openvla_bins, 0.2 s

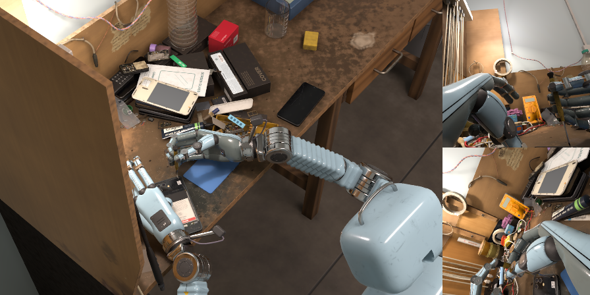R -107 19 1613, -70 48 -53, -70 -31 64, 4, tips 17 76 127, 24 94 124, 7 100 128, -11 108 123, -28 111 106. L -165 84 1608, -11 -27 96, 60 75 27, 108, tips 15 -30 126, 25 -155 128, 6 -155 127, -9 -63 72, -21 -61 62. Camera 2145, 0 -61 -79

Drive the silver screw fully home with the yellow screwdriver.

127 127 129 127 102 95 0 128 128 128 128 128 128 128 128 128 128 128 128 128 128 128 128 128 128 128 128 128 255 128 128 128 128 128 128 128 128 128 128 128 128 128 128 128
